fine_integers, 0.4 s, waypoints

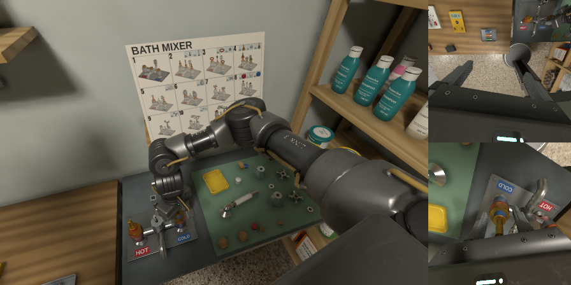R 477 -79 102, 0 0 -100, -47 88 0, 53. L 400 271 531, 0 0 -100, -39 -92 0, 110. Base. Head -27 43. Camera 124 -38 768, 65 -33 -69, -46 -89 0
47696,-7923,10198,7597,-30452,46,5256,40017,27086,53092,30759,-6266,-9,11000,0,0,0,-4757,7575

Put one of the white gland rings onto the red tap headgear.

48100,-9398,18010,7582,-30453,29,5256,39956,27108,53108,30779,-6279,14,11000,17,1,3,-4736,7579
